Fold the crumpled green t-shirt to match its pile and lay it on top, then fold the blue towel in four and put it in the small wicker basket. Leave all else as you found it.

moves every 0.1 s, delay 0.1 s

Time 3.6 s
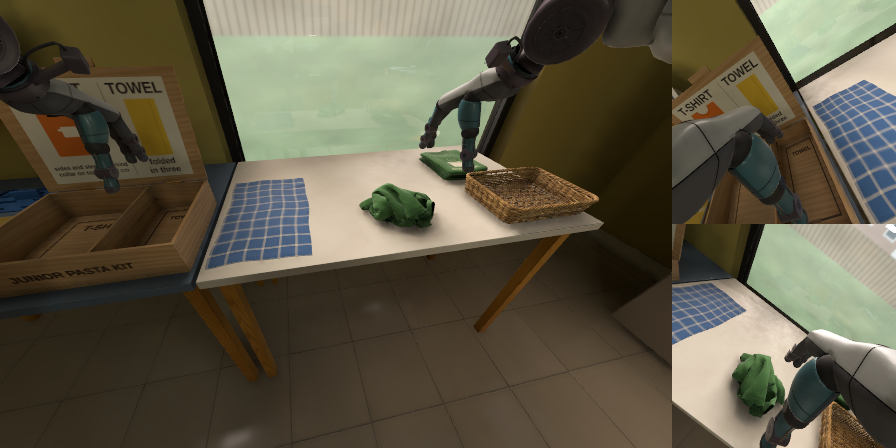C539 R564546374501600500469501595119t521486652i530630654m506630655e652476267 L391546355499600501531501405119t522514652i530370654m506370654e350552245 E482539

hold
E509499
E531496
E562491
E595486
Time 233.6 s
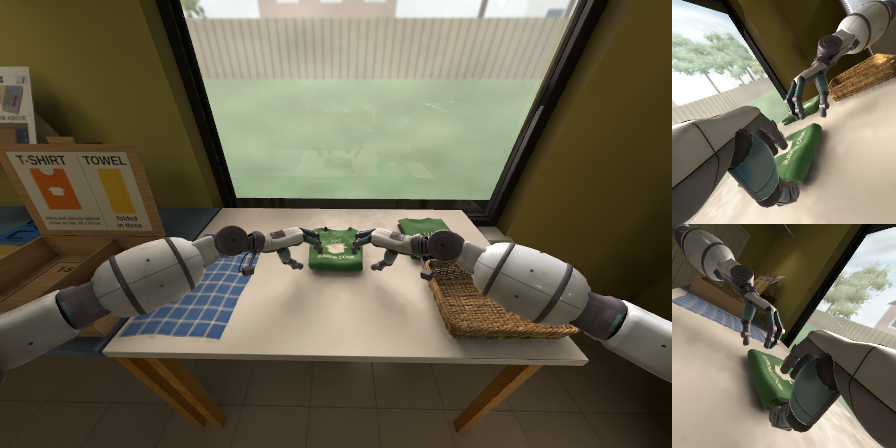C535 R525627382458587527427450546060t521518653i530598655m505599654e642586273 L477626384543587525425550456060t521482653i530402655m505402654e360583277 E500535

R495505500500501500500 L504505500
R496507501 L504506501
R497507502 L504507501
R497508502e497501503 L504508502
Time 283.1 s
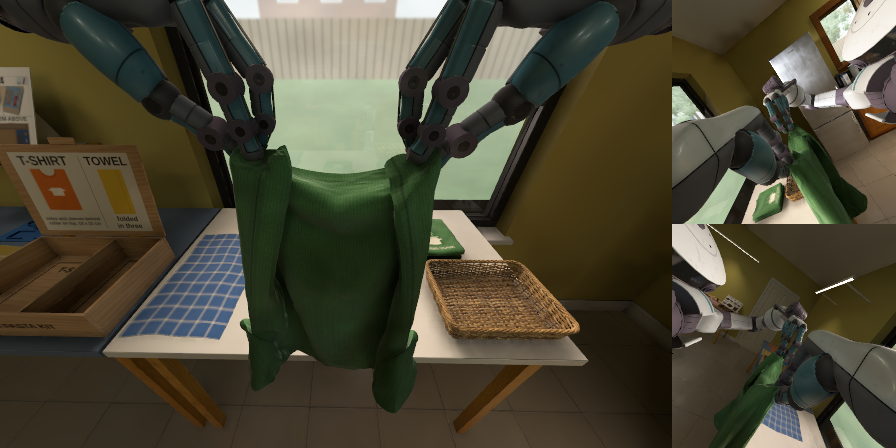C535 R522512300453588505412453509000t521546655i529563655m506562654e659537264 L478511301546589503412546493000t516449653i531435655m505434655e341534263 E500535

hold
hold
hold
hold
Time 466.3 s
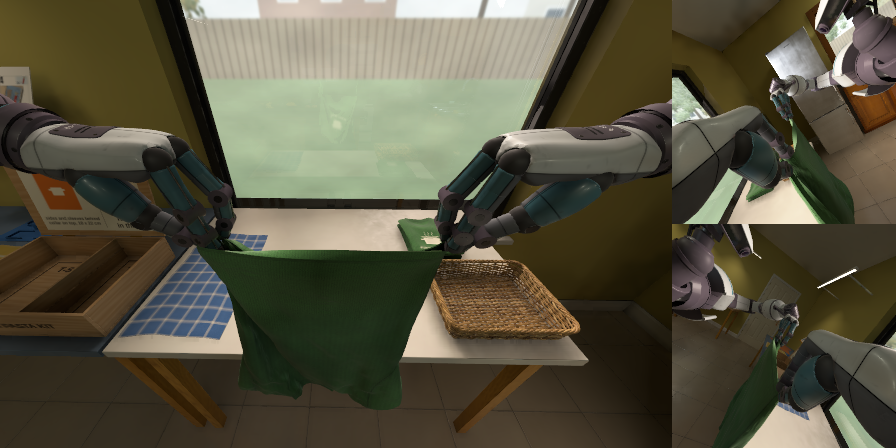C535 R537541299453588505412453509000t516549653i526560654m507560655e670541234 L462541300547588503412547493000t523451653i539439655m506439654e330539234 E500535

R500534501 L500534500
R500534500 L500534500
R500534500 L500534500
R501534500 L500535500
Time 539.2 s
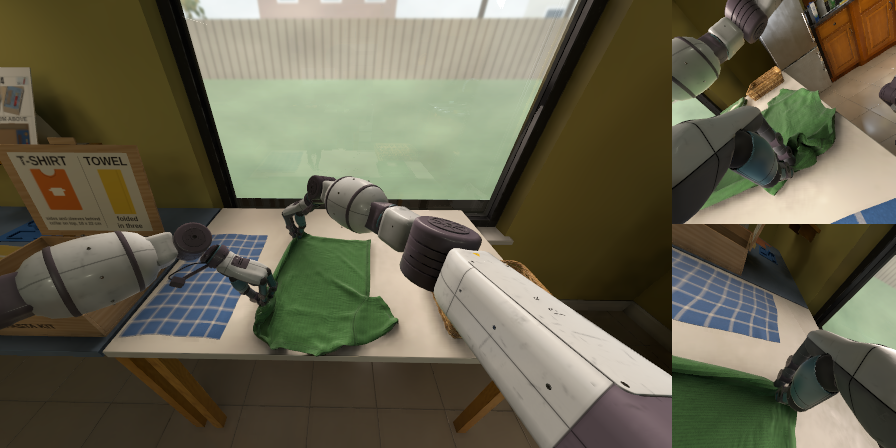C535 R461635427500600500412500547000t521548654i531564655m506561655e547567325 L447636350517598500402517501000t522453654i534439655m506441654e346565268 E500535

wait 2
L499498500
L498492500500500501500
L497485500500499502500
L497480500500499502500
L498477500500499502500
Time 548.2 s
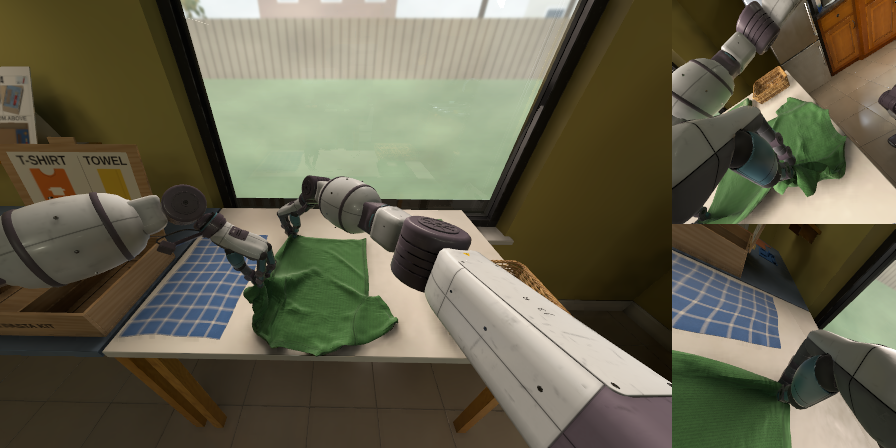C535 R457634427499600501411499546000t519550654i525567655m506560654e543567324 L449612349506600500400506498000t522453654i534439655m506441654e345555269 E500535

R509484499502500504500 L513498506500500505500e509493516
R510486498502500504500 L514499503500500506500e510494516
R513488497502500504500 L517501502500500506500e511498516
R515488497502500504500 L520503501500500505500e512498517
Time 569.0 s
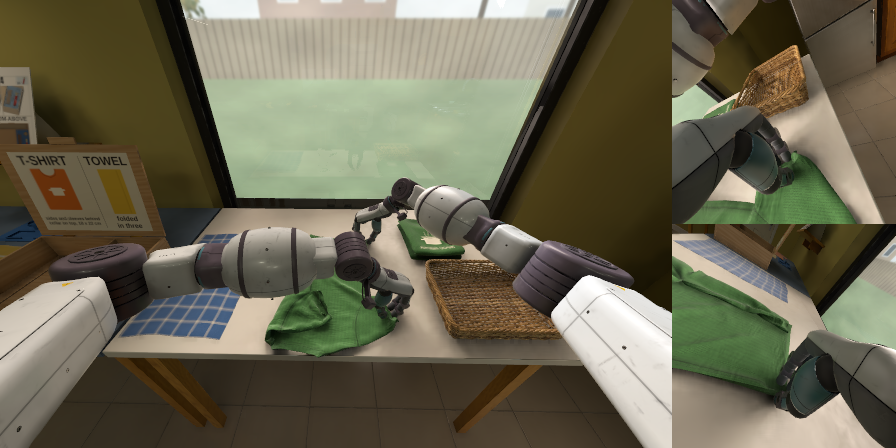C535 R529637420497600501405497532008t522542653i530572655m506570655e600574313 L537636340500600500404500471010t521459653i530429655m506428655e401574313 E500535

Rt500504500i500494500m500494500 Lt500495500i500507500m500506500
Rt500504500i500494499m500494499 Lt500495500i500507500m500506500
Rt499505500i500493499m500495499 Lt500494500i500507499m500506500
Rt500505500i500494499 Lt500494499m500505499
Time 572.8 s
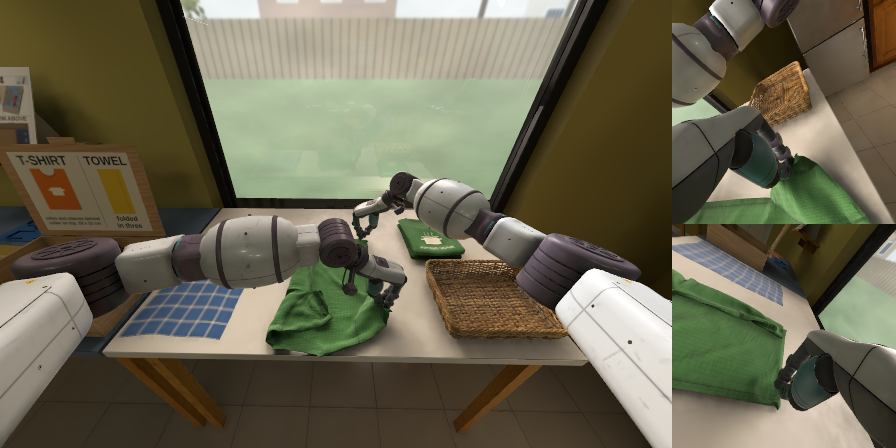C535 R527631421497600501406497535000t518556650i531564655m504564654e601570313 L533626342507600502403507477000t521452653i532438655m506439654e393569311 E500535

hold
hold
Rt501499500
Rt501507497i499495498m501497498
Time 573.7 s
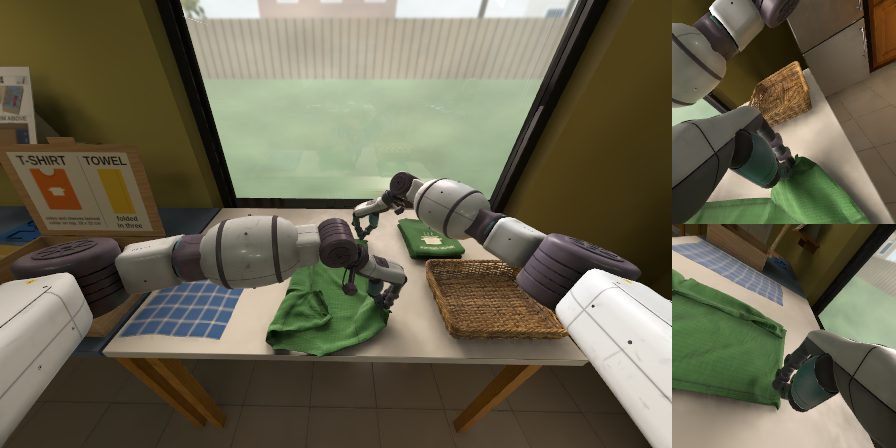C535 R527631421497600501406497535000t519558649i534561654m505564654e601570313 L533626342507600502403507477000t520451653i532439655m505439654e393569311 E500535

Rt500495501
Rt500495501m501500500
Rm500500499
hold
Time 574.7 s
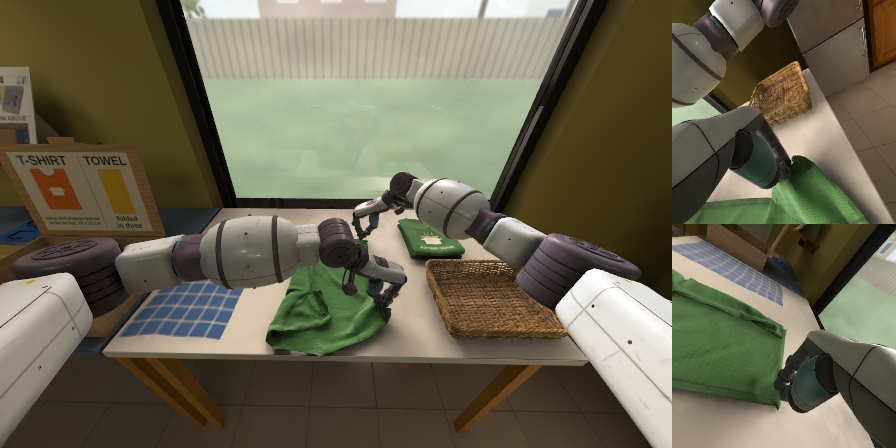C535 R527631421497600501406497535000t518557649i533560654m504564654e601570313 L533626342507600502403507477000t517453653i526439654m505438654e393569311 E500535

Rt500496501i498504501m501500500
Rt500495502i499504502
hold
Rt500496501i501502501m499500500
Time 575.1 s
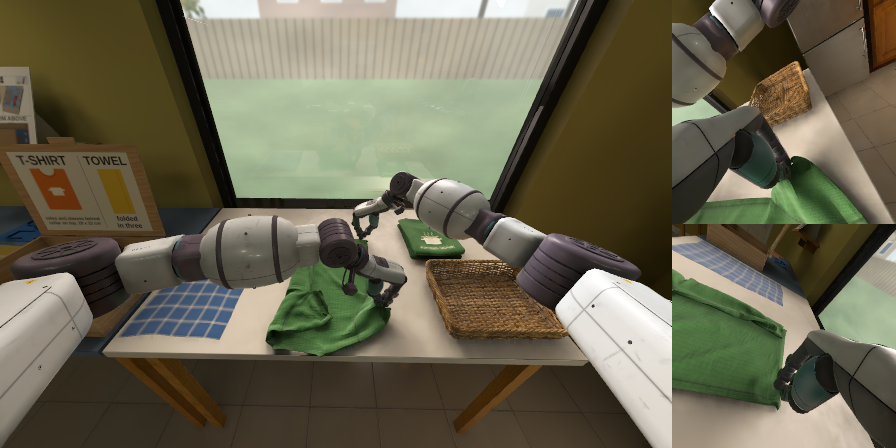C535 R527631421497600501406497535000t518554650i532564655m505565655e601570313 L533626342507600502403507477000t517453653i526439654m505438654e393569311 E500535

R501499499t500491501i501506501m499505501
R501499498500498500500t499481501i502515501m499513501
R501499498t500476501i499521501m500522500
R501500498500498499500t501481501i498514499m501518500
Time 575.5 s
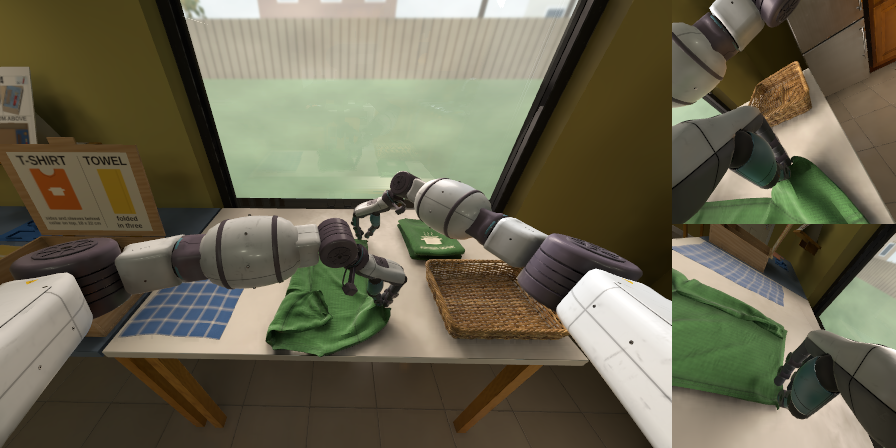C535 R528631421497600501406497534011t518541651i534573656m504573656e601570313 L533626342507600502403507477000t517453653i526439654m505438654e393569311 E500535

R501500498500497499500t502490501i498511499m501511499
R501499498i499505499
R501500498500498500500i499504500
R501500497499498499500t501501501i499501500
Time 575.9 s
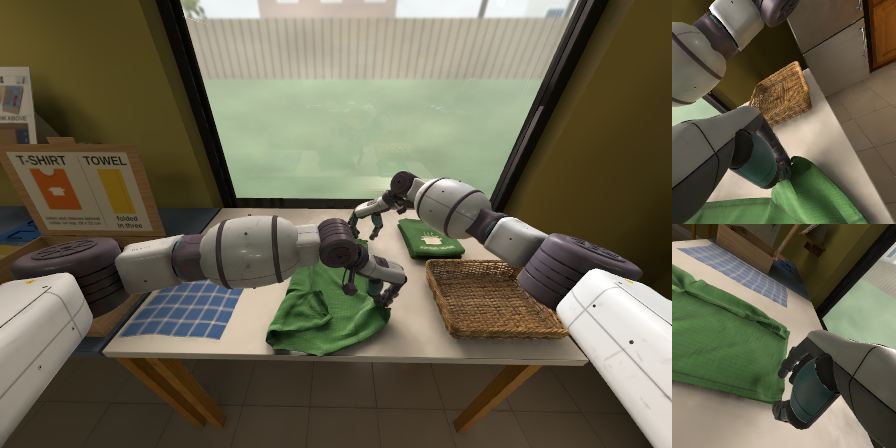C535 R528631420498600501405498530040t519527652i531588655m505588655e601570313 L533626342507600502403507477000t517453653i526439654m505438654e393569311 E500535

R501501497499497499500
R501502497t501501500
R501504497500498499500m501499500
R501504497500498499500t501501500i499499499
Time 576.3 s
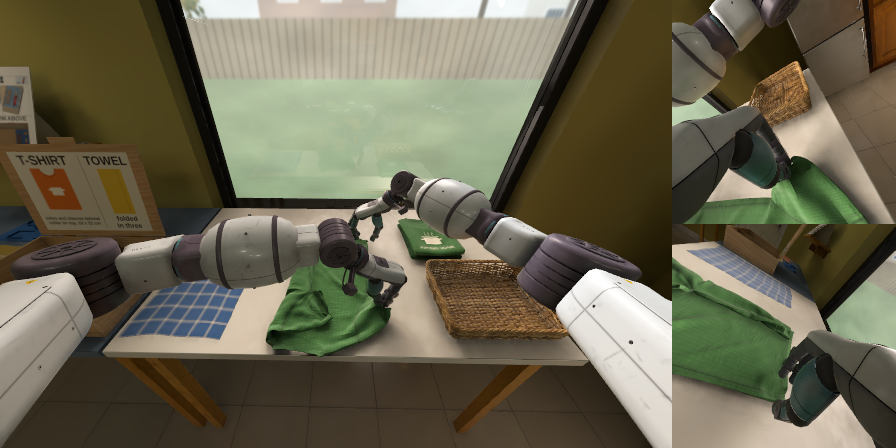C535 R529632418499600500404499527039t520528653i530588655m505588655e601570313 L533626342507600502403507477000t517453653i526439654m505438654e393569311 E500535

R500502498
hold
Rt501500500
hold
R500501500
R500505500
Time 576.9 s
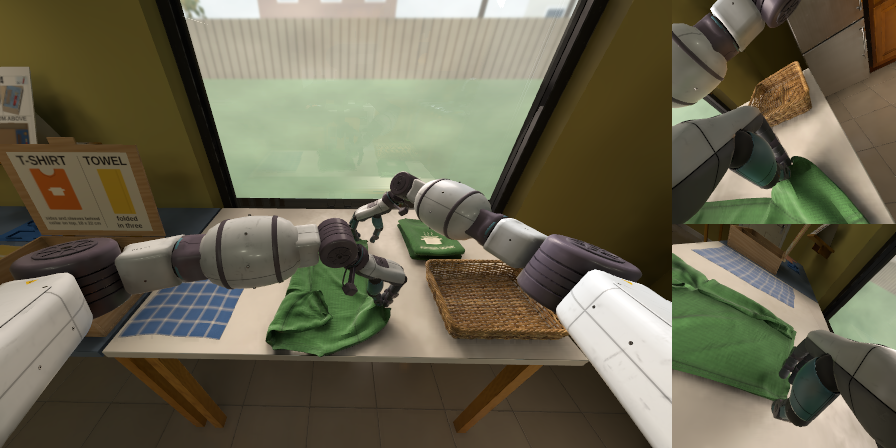C535 R529632418500600500403500526038t521529653i530587654m506587655e601570313 L533626342507600502403507477000t517453653i526439654m505438654e393569311 E500535

R500509500
R500511500
R500510500
R500506500
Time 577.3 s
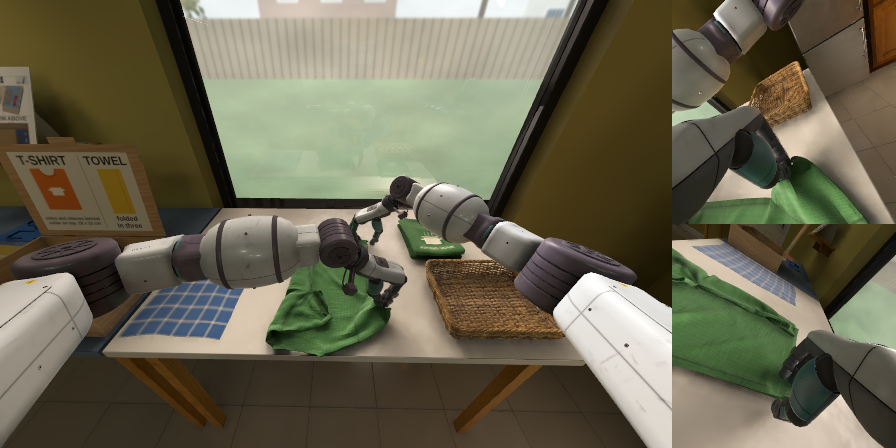C535 R529636418500600500403500526038t521529653i530587654m506587655e601572313 L533626342507600502403507477000t517453653i526439654m505438654e393569311 E500535

hold
hold
hold
Rt500503500i500498500m500496500
Rt500504500i500497500m500495500
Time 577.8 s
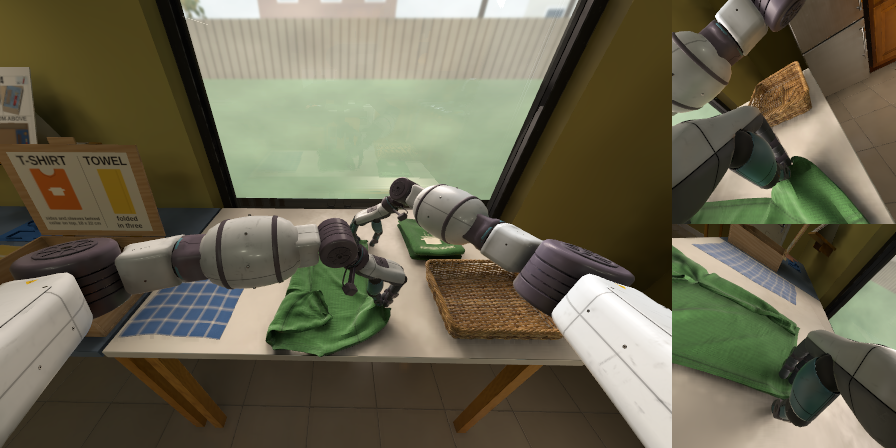C535 R529637418500600500403500526038t521529653i530587654m506587655e600573313 L533626342507600502403507477000t517453653i526439654m505438654e393569311 E500535

Rt500504500i500497500m500495500
Rt500504500i500497500m500495500
Rt500503500i500497500m500495500
Rt500503500i500497500m500495500
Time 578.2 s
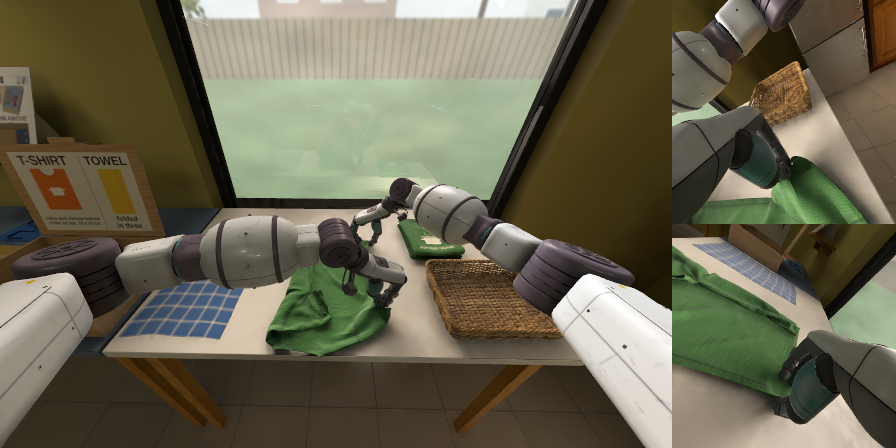C535 R529637418500600500403500526027t522534653i529583654m506580655e600573313 L533626342507600502403507477000t517453653i526439654m505438654e393569311 E500535

Rt500503500i500497500m500495500
Rt500503500i500497500m500495500
Rt500504500i500497500m500495499
Rt500504500i500497500m500495499
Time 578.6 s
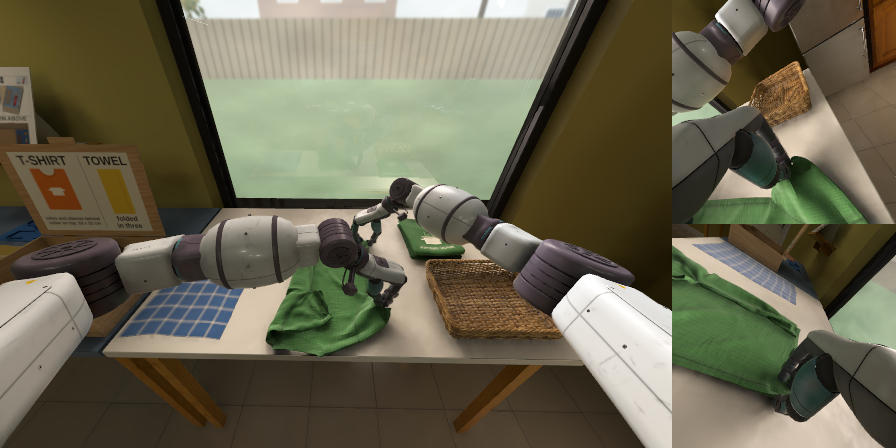C535 R529637418500600500403500526018t522538653i529579654m506574655e600573313 L533626342507600502403507477000t517453653i526439654m505438654e393569311 E500535

Rt500504500i500497500m500495500
Rt499504500i500497500m500496500
Rt499504500i500497500m500496500
Rt500504500i500497500m500495500
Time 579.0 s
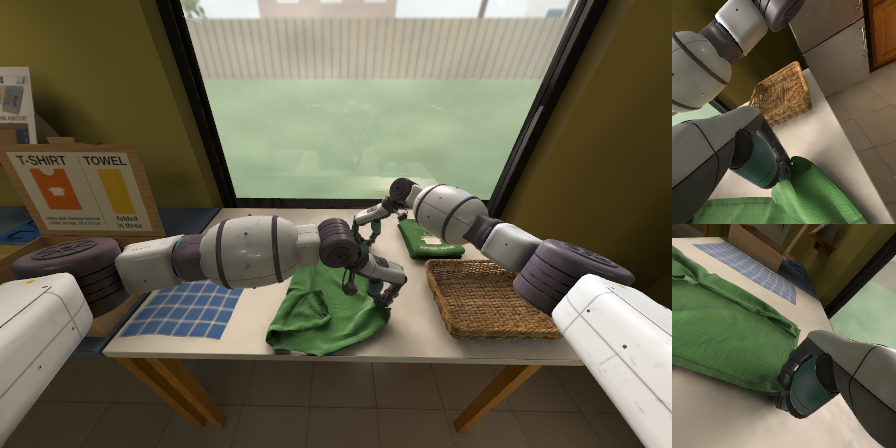C535 R529637418500600500403500526009t521542653i529575654m506569654e600573313 L533626342507600502403507477000t517453653i526439654m505438654e393569311 E500535

Rt500504500i500496500
Rt500504500m500495500
Rt500504500i500496500m500495500
Rt500504500i500496500m500495500
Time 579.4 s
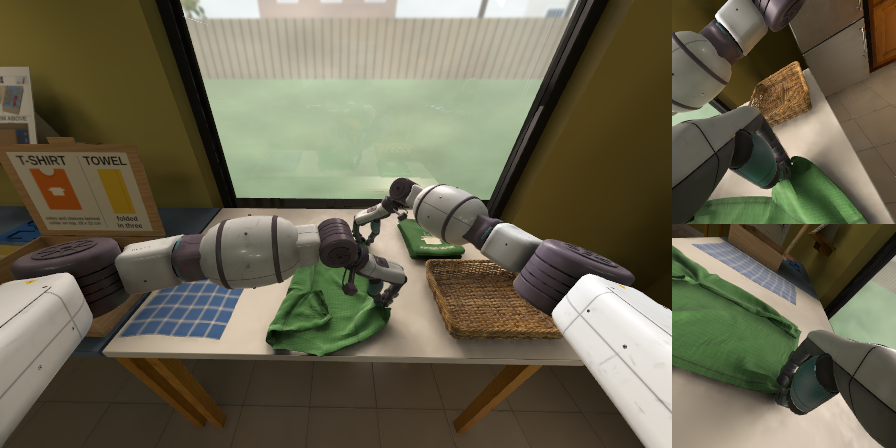C535 R529637418500600500403500526001t521546653i529572654m506564655e600573313 L533626342507600502403507477000t517453653i526439654m505438654e393569311 E500535

R500501500t500505500i500496500
Rt500506499i500495500
Rt500507499i500495500
Rt500502499i500494500
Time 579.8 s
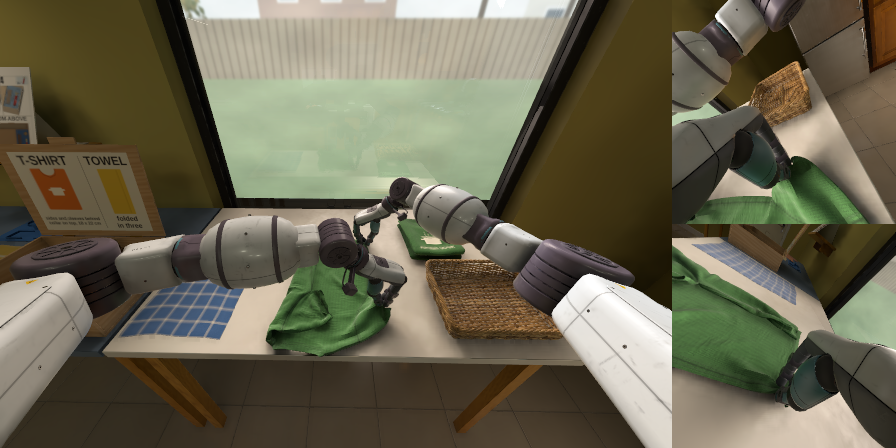C535 R529637418500600500403499526000t521547654i529569655m506563656e600573313 L533626342507600502403507477000t517453653i526439654m505438654e393569311 E500535

Ri500493499
Rt500508498i500495498m500497498
Rt501519495i500490496m500494497
Rt503528490i499485493m501491495
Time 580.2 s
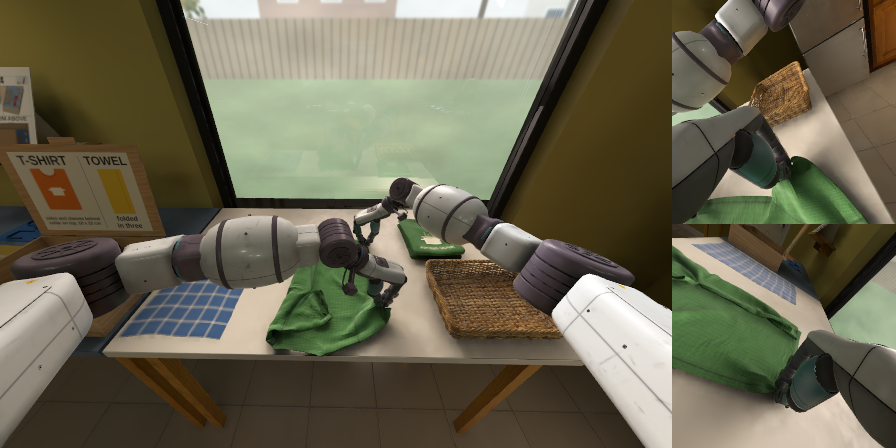C535 R529637418500600500403499526000t521546654i530565655m506562655e600573313 L533626342507600502403507477000t517453653i526439654m505438654e393569311 E500535

Rt503531488i499482492m501490495
hold
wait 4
R499499501500500499500 L497496500500501499500
R498496501499500498500 L492491501
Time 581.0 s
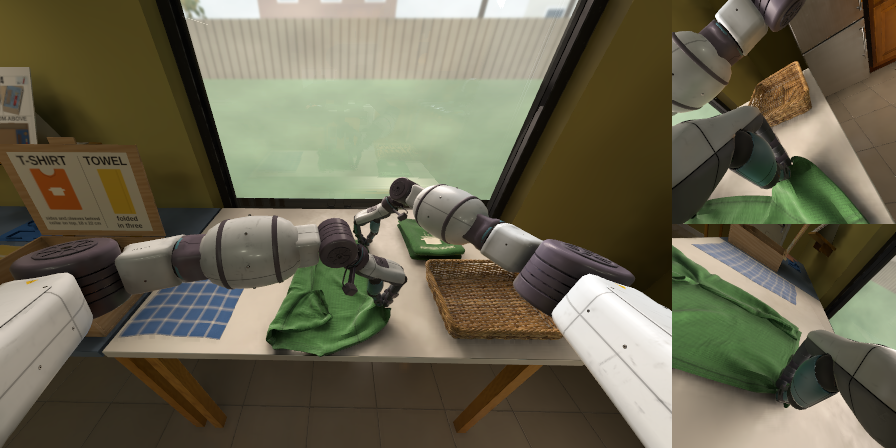C535 R529637418500600500403500526000t521548654i528566655m505561655e600573313 L533626342507600502403507477000t517453653i526439654m505438654e393569311 E500535

R497493501 L487487501500502498500
R495491502500500498500 L483485501500503497500
R494491501500500497500 L481486501501503496500
R493491501499500497500 L480488501501504496500e479493489
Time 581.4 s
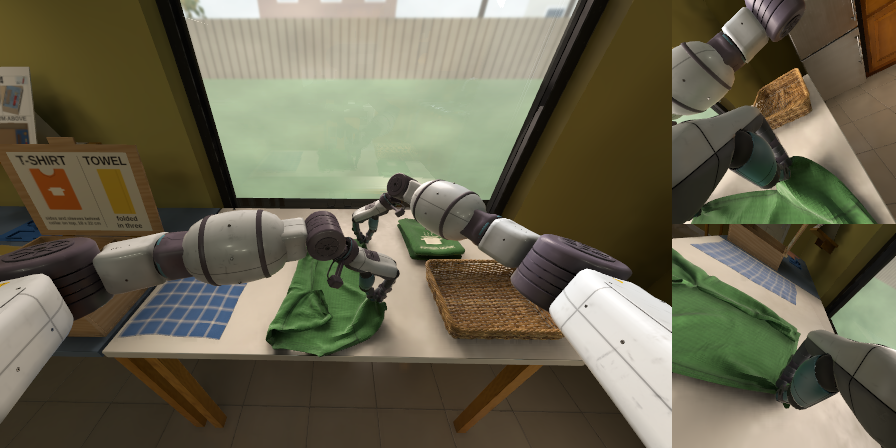C535 R527634418503600500403503526000t521549654i528566655m505561655e599571314 L527620342511599502402511481000t517453653i526439654m505438654e388567308 E500535

R494493501499500497500 L479491500500504496500
R493493502499500497500 L478493501500503496500
R491494502499500497500e490490506 L477495502500503496500
R489494502499500497500e489489506 L476496501500503496500
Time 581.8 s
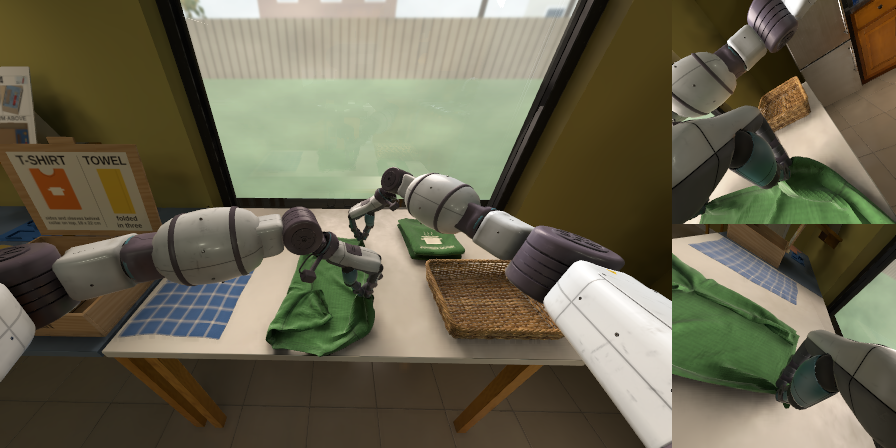C535 R525631419507600498404508526000t521549654i528566655m505561655e596568316 L518616342517599503402517486000t517453653i526439654m505438654e378566302 E500535

R489495502499500497500 L476497501500503496500
R490497501499500496500 L476498501500502496500
R489498502499500496500 L476500502500502496500
R488499502499500496500 L476501502500503496500
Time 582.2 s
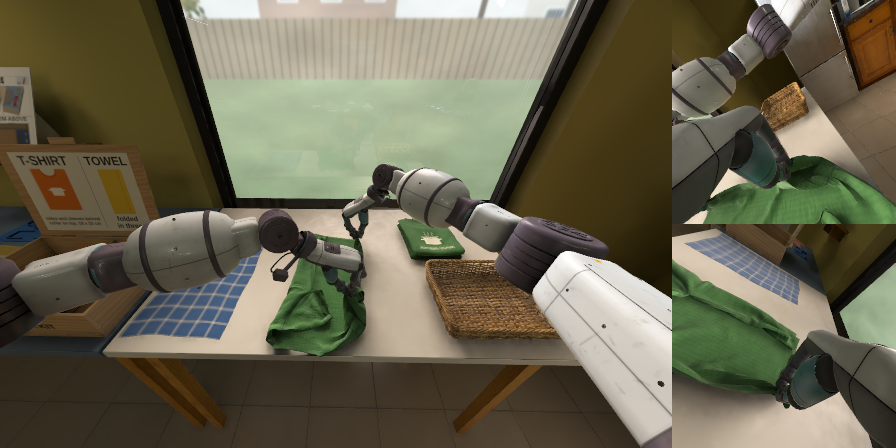C535 R520629420513599496404514526000t521549654i528566655m505561655e589564319 L507615343524597503403524490000t517453653i526439654m505438654e367568293 E500535

R488500502499500496500 L477505502500503495500
R487501502499499495500 L478509502500503495500e486508483
R488502502499500495500 L478513502500503496500
R488503501499500496500 L480513503500503496500
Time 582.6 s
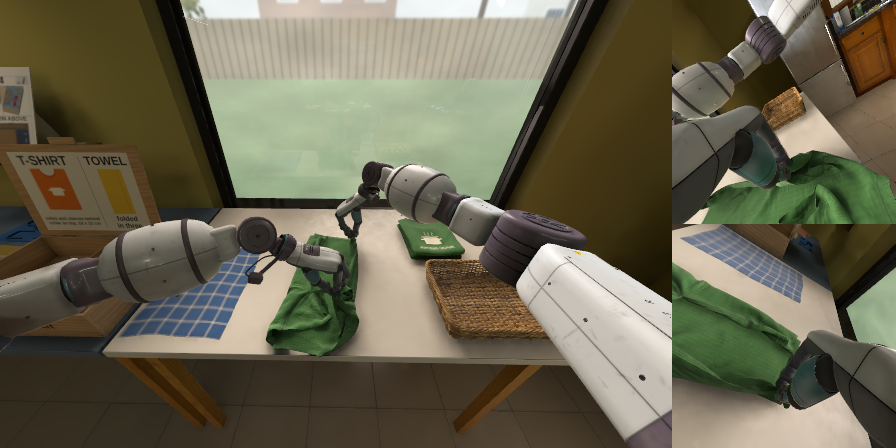C535 R515629420519598495405520525000t521549654i528566655m505561655e584562321 L498618344530595502405530494000t517453653i526439654m505438654e362570287 E500535

R489503502499500496500 L482515502500502495500
R490504502499500495500 L484517501500501495500
R492504502499500496500 L487515501500501497500
R494503501500500497500 L492512501500501498500
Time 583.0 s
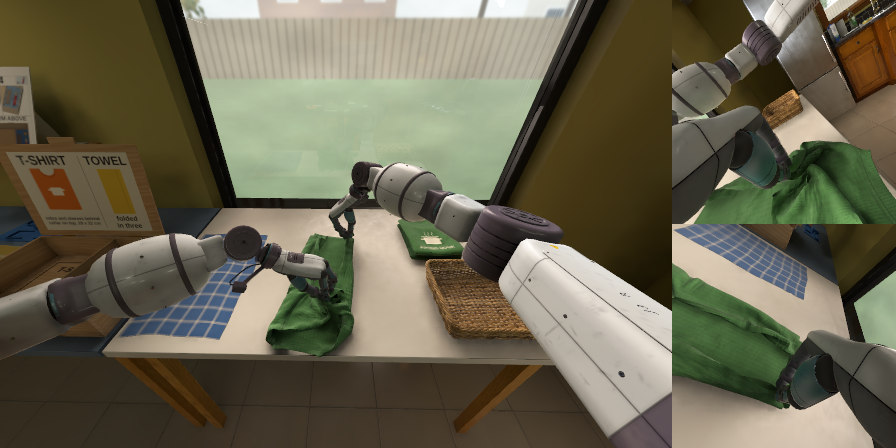C535 R511630421525597493407526525000t521549654i528566655m505561655e576561324 L491624344536593501407536497000t517453653i526439654m505438654e358576280 E500535

L497506501
R500501500
hold
hold
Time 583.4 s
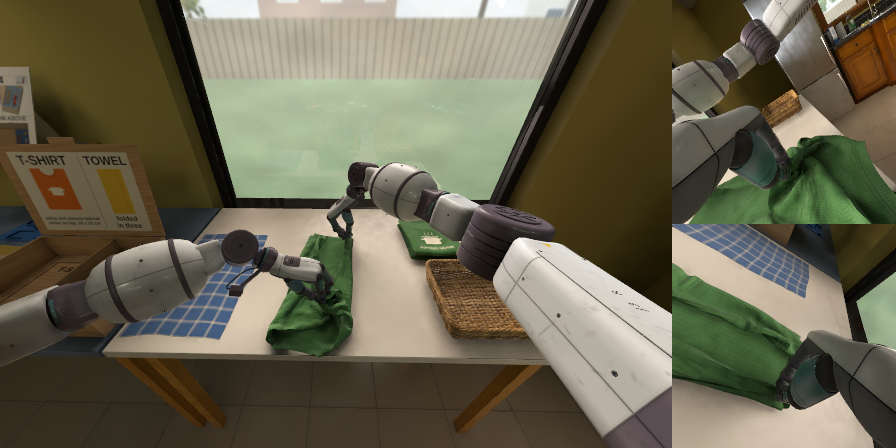C535 R510631421527596493407528525000t521549654i528566655m505561655e573561324 L490626345537593501407537498000t517453653i526439654m505438654e358578278 E500535

hold
hold
hold
hold
hold
hold
hold
hold
Lt508472489
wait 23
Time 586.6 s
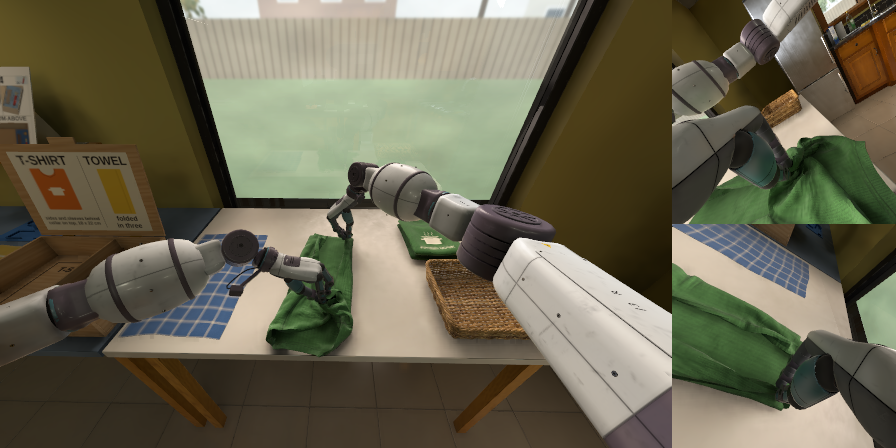C535 R510631421527596493407528525000t521549654i528566655m505561655e574561324 L490626345537593501407537498000t515453653i526441653m505438654e358578278 E500535

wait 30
L499500501
R498501501499500500500 L496501502
R497503501499500499500 L492503503e497498497
R495503501 L490503505e497498497
R496503501500500498500 L489503505e497499497
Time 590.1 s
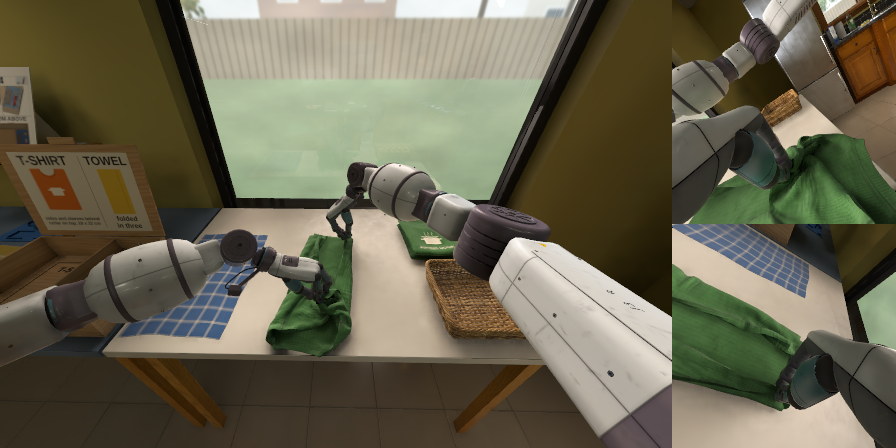C535 R509632421528596492407529525000t521549654i528566655m505561655e571561324 L487627346537593501407537498000t515453653i526441653m505438654e357578277 E500535

R497503500500500498500 L490503505
R497503500 L491502504
R498501501500500499500 L494501503
hold
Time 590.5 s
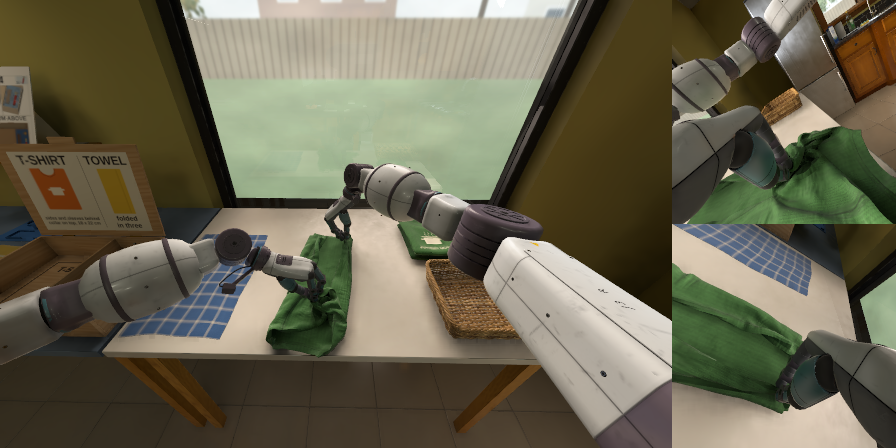C535 R508633421529595492408530525000t521549654i528566655m505561655e569561325 L484628347537593501407538498000t515453653i526441653m505438654e356578276 E500535

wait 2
R500500500
hold
R499500500t503521492i501488495m501497497 L499500500t508480493i502509496m501503498
R498500500t501503497i501502499m500509500 L498500500t507496498i503494501m500491500
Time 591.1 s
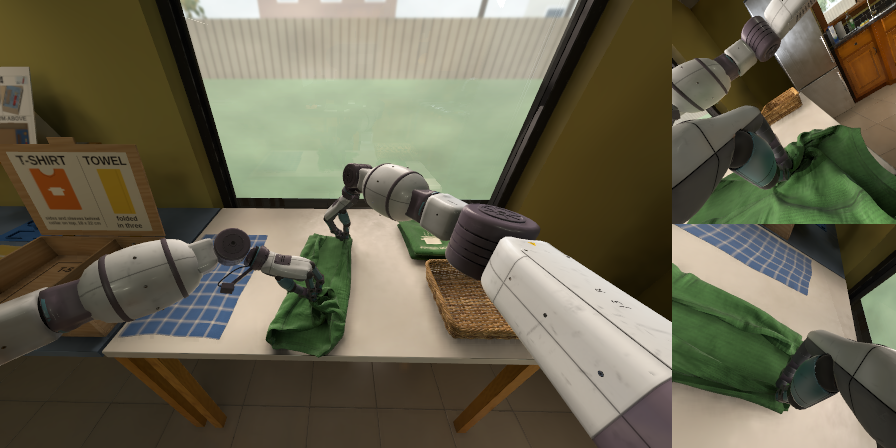C535 R508633421530595492408531525000t521549654i529566655m505561655e568561325 L483628348537593501407537498000t515453653i526441653m505438654e356578276 E500535

R497500500t500489499i501515501m500518500 L497500500t506509500i502481502m500484501
R497501500t500486500i500516501m500517501 L497500500t506512500i502479502m500487499
R497501500t500485501i500513500m500512500 L498500500t505514501i502481501m500488501
R497500500t500493500i500504499 L498501500t501506500i501492499m500494500
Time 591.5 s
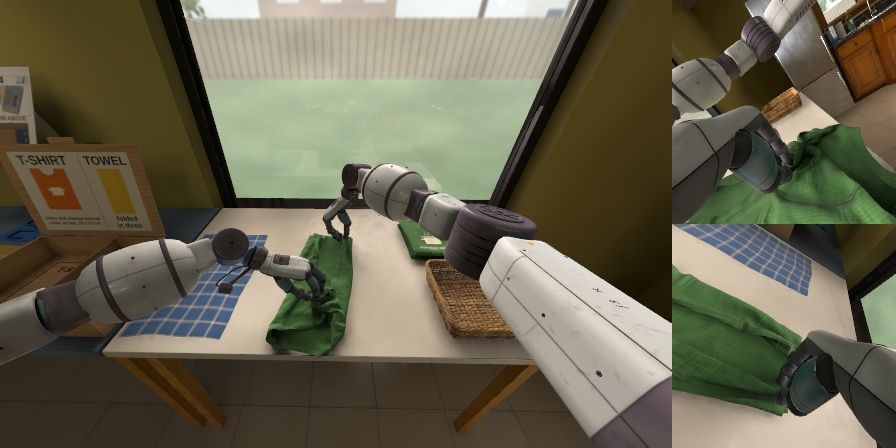C535 R507633422530595492408531525019t521539653i530579656m506578655e567561325 L482628348537593501407537498017t521461653i529423655m506424654e356578275 E500535

R497500500t500498500i500500499 L497501500i500499499
Ri500499500 L497500500t499499500
R498500500
R499500500t500501500
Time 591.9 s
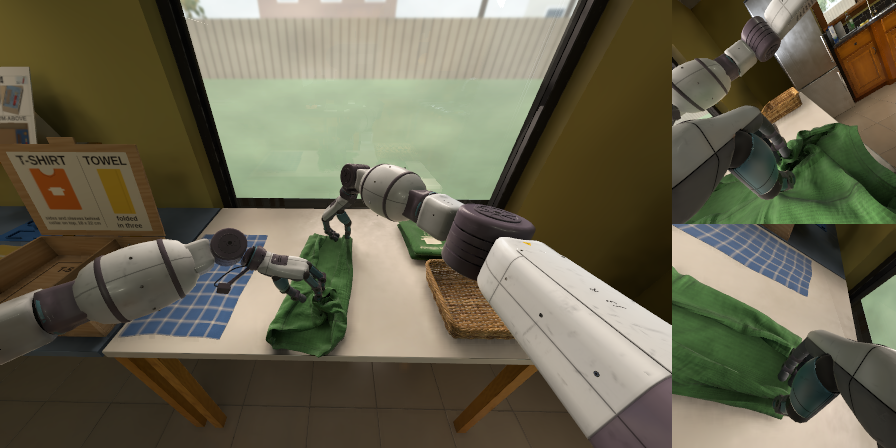C535 R506633422530595492408531525025t521535653i530581655m506581654e566561325 L481628348537593501407537498025t522465653i530420654m506419654e355578275 E500535

hold
hold
R497495500500500501500 L496495500
R494490500500500502500 L492490500500500502500
R495483499501499504500e509492500 L490484500500500504500
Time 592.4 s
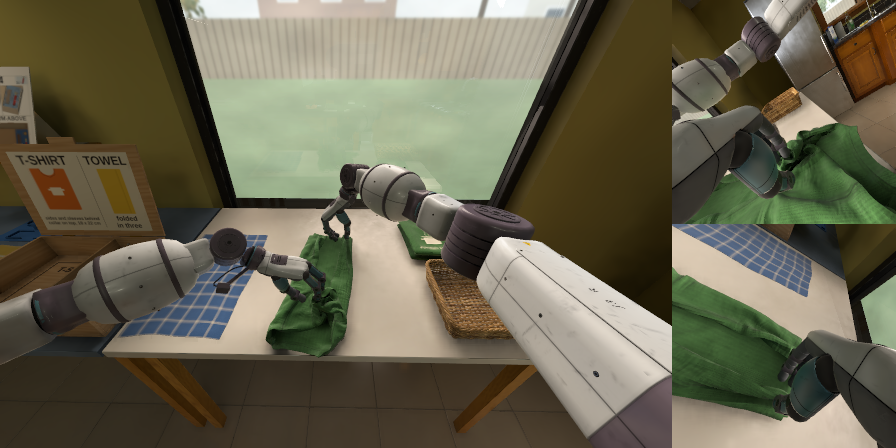C535 R505632421529595492408530525024t521536653i530580655m506581654e566560325 L480627348537593501407537498025t521465653i530420654m506419654e354576274 E500535

R497479498502499507500 L490480499500500505500
R501475496502499510500 L492478498500500506500
R504475493502498511500 L494480496500500507500e496480504
R505478492502498509500 L496484496500500506500
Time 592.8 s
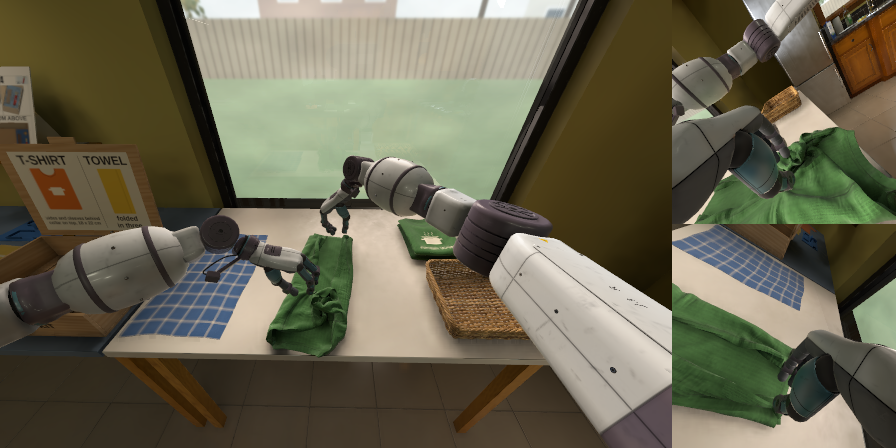C535 R503623420519598496405519524024t521536653i530580655m506581654e577559324 L476619347530596501404530498025t521465653i530420654m506419654e352569275 E500535

R505485492501499507500 L498488496500500504500
R502492495 L499495498
hold
R499500501500500500500
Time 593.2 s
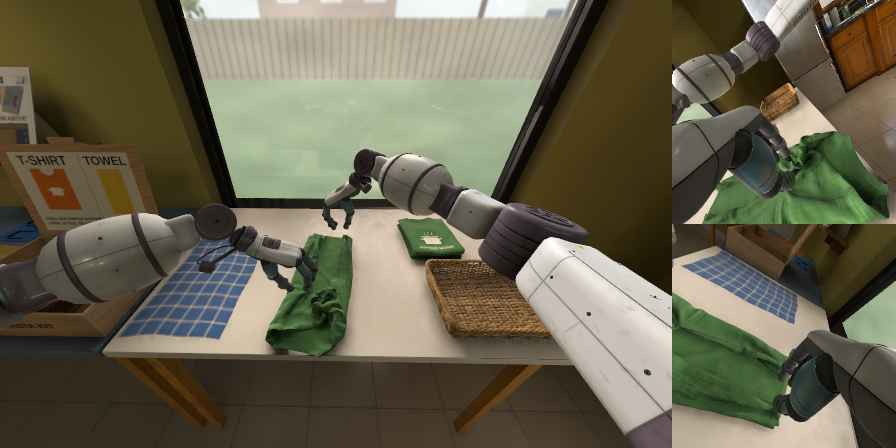C535 R504617418510599498403511522024t521536653i530580655m506581654e583559322 L474615346525597501403525498025t521465653i530420654m506419654e351566275 E500535

hold
L502499500499500501500t500502500i500497500m500498500
L511499500499499503500t500503500m500497500
L523501501500498506500i500497500
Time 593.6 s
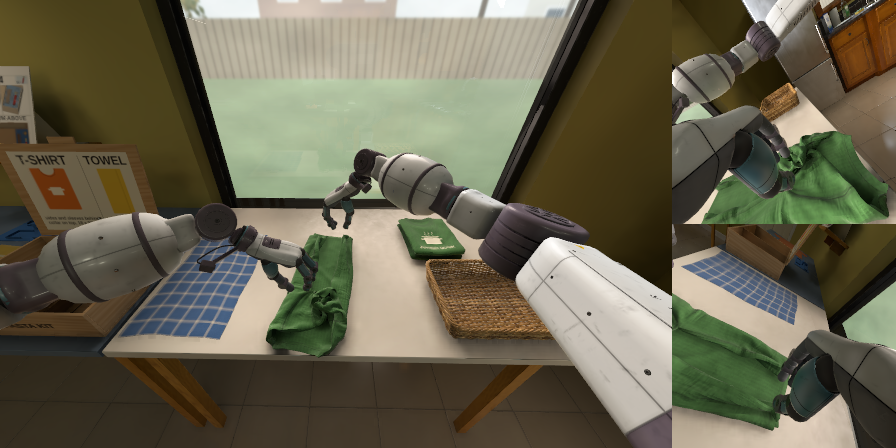C535 R504617418511599498403511522024t521536653i530580655m506581654e583559322 L475615346524597500403524497026t521465653i530419654m506418654e353566277 E500535

L534504500500497509500
L539506501499496511500e527490535
L538510501499496512500
L532513500500496512500
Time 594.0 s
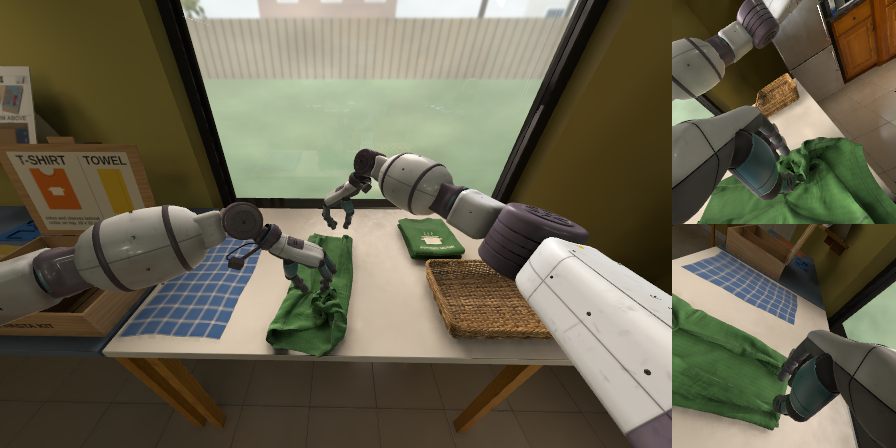C535 R504617418511599498403511522024t521536653i530580655m506581654e583559322 L489617346510599500401510492031t521467653i530416654m506416654e364563291 E500535

L522518499500496510500
L514519499500497507500
L507519500500499504500
L502518500500500502500
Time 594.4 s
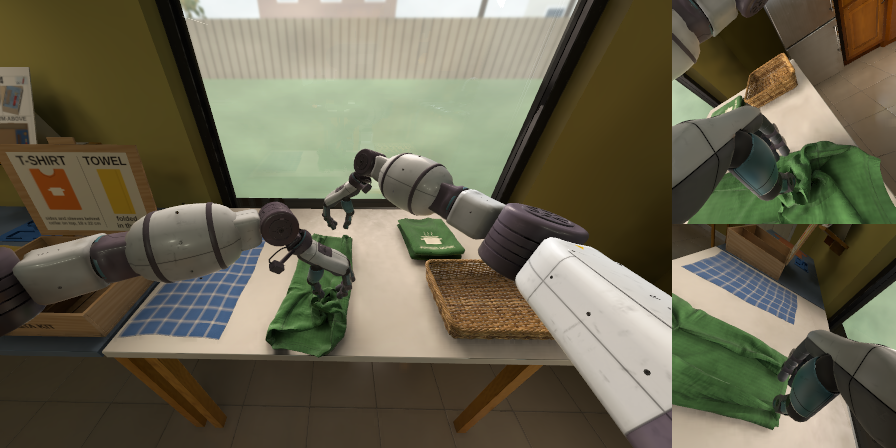C535 R504617418511599498403511522024t521536653i530580655m506581654e583560322 L497624346497600499401497487031t521467653i530416654m506416654e371563297 E500535

L500514500
L500509499e501501500
L500504500
L500501500
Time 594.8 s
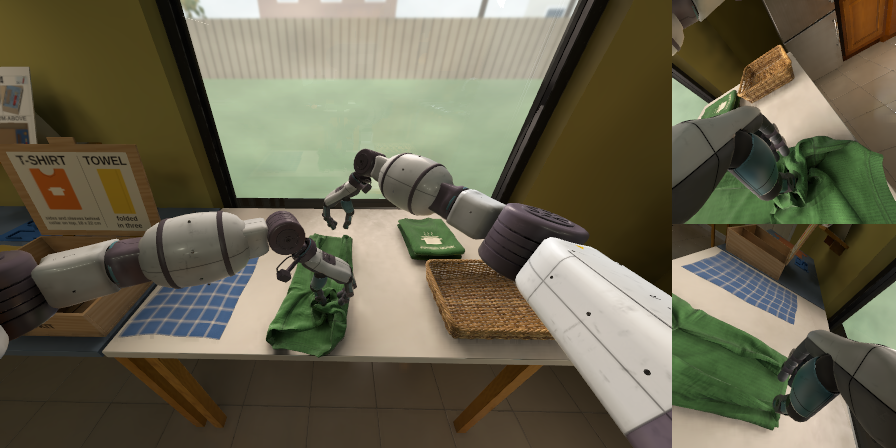C535 R504617418511599498403511522024t521536653i530580655m506581654e583559322 L497630346495600499401495487031t521467653i530416654m506416654e373565298 E500535

L500501500500500501500
L500500500
L500500500500500500500
hold
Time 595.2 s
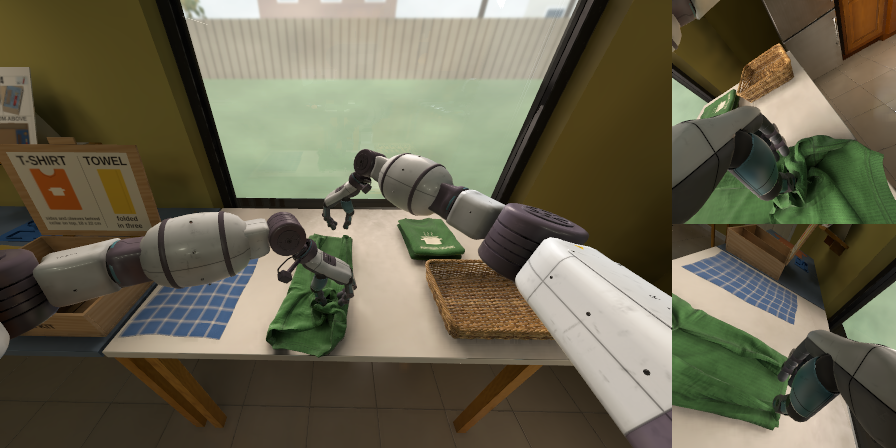C535 R504617418511599498403511522024t521536653i530580655m506581654e583560322 L497630346495600499401495487031t521467653i530416654m506416654e373565298 E500535

R500500500
hold
hold
L500502500
L499503500
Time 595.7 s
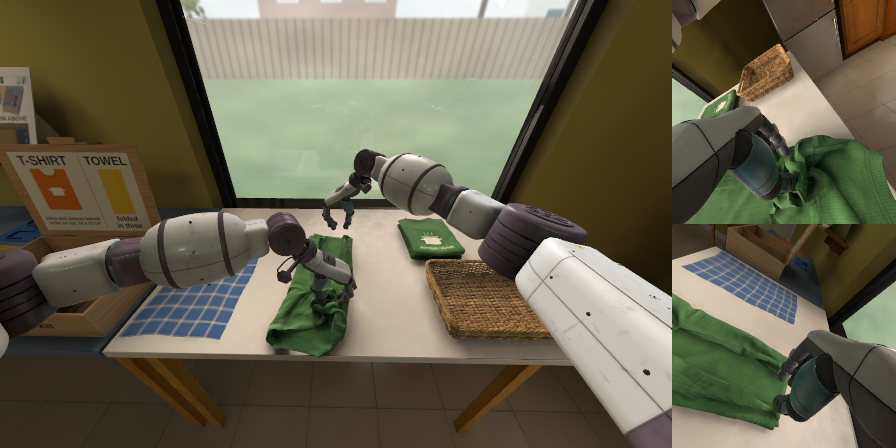C535 R504617418511599498403511522024t521536653i530580655m506581654e583560322 L497631346495600499401495487031t521467653i530416654m506416654e373566298 E500535

hold
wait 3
Lt500498500i500501500m500502500
Lt500495500i500504500m500505500
hold
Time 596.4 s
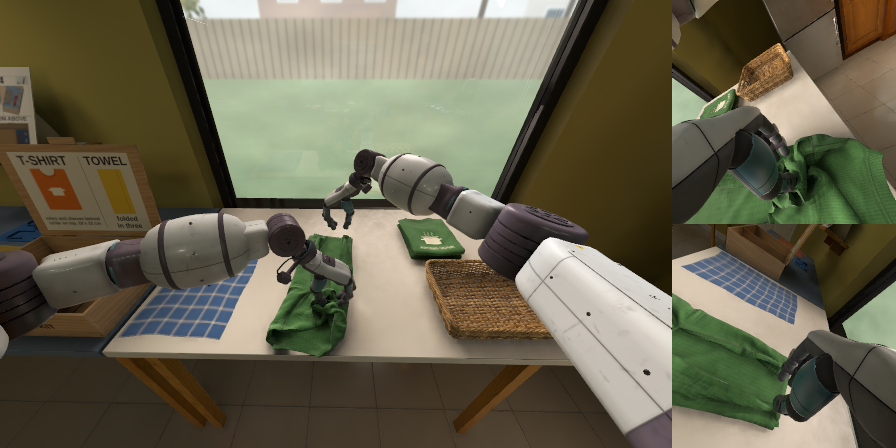C535 R504617418511599498403511522024t521536653i530580655m506581654e583560322 L497631346495600499401495487027t521466653i530418654m506418654e373566298 E500535

Lt500496500i500504500m500505500
Lt500496500i500504500m500505500
Li500504500m500505500
Lt500496500i500504500m500505500
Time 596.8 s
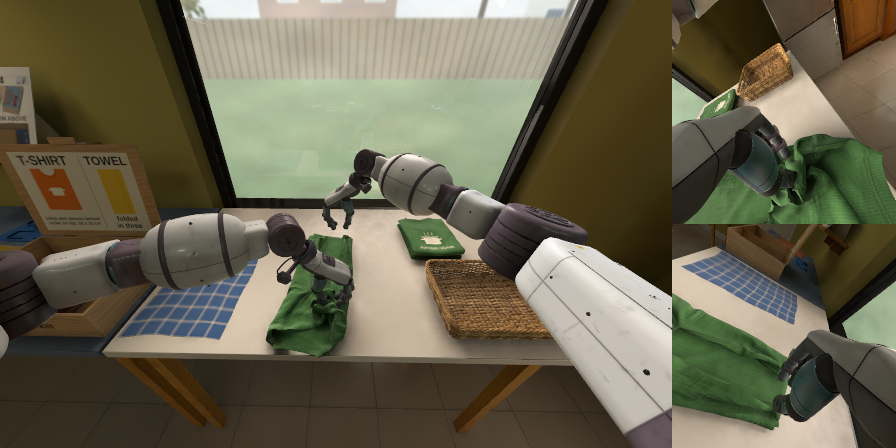C535 R504617418511599498403511522024t521536653i530580655m506581654e583560322 L497631346495600499401495487017t521461653i530423654m506425654e373566298 E500535

Lt500496500i500505500m500505500
Lt500496500i500505500m500505500
Lt500496500i500505500m500505500
Lt500496500i500505500m500505500
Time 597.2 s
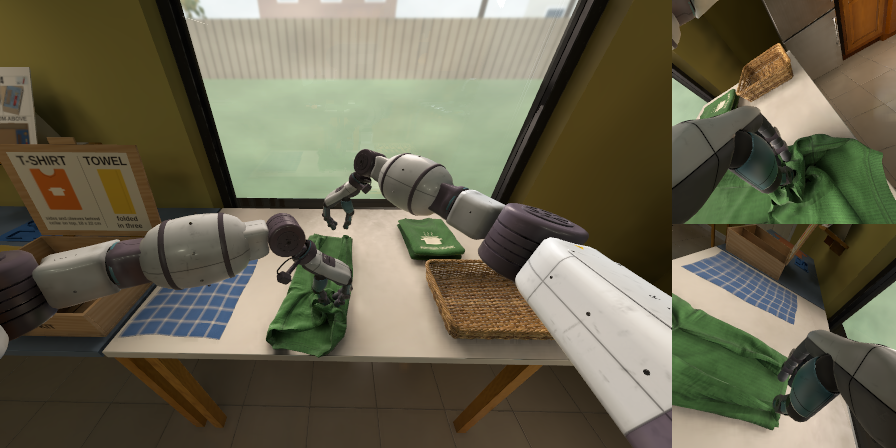C535 R504617418511599498403511522024t521536653i530580655m506581654e583560322 L497631346495600499401495487006t522456653i530428655m506430655e373566298 E500535

Lt500496500i500505500m500505500
Lt500496500i500505500m500505500
Lt500496500i500505500m500506500
Lt500496500i500506500
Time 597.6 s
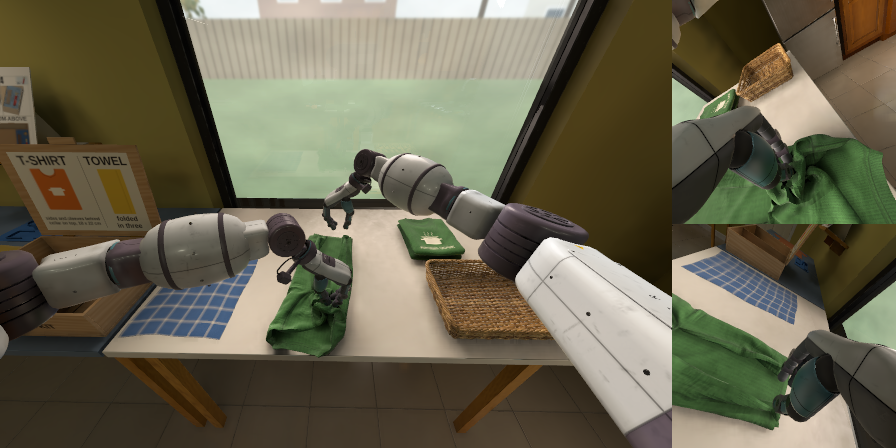C535 R504617418511599498403511522024t521536653i530580655m506581654e583560322 L497631346495600499401495487000t522452653i530433655m506437655e373566298 E500535

Lt500495500i500506499
Lt500494500
Li500504499
Lt501487495i499510496m501504498
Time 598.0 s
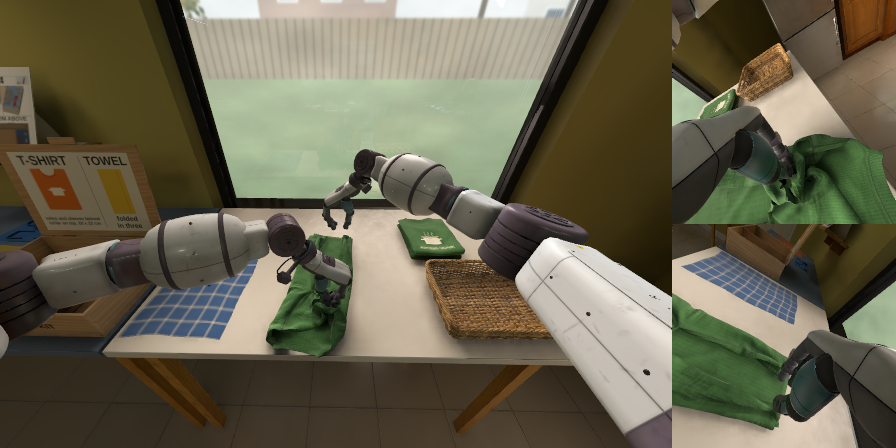C535 R504617418511599498403511522024t521536653i530580655m506581654e583560322 L497631346495600499401495487000t521451655i530435656m506439655e373566298 E500535

Lt503478491i499517493m501507496
Lt504472488i499521491m501509495
hold
hold
